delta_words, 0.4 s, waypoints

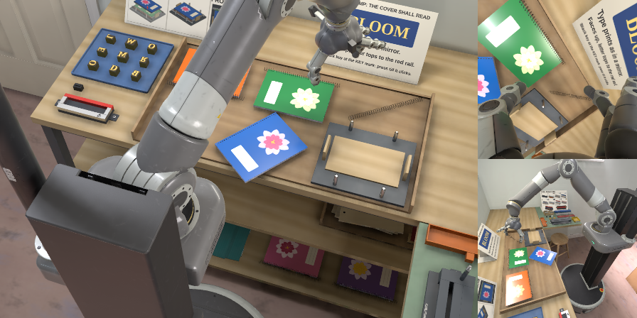R 249 1142 1144, 13 98 17, 82 -20 53, 111, tips 0 -72 176, 30 123 159, 0 63 178, -30 124 158. Base. Camera 1303, -1 81 59, 100 1 0

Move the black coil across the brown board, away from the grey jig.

R right 46 up 2 near 7 tipaway 7 cw 29 tipleft 2 close 30t500513500i500502498m500480494r500501499 B500500500
